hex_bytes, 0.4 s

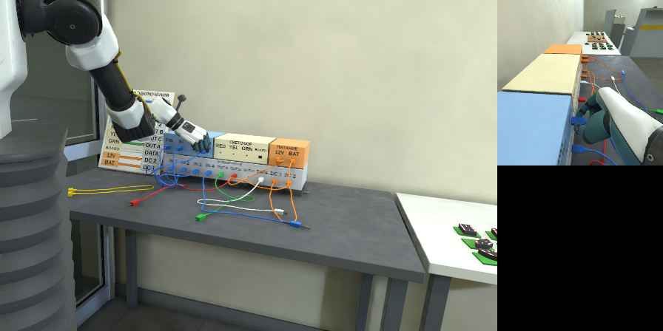R -154 249 1301, 28 81 52, 88 0 -47, 2, tips 10 35 123, 16 58 126, 7 46 62, -11 43 55, -22 42 50. Base. Camera 395, 1 23 97, 100 -6 0

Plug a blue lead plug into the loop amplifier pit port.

7D88177DA7FA7FC808FFF7B77518647D68BA871800800800800800800800800800800800800
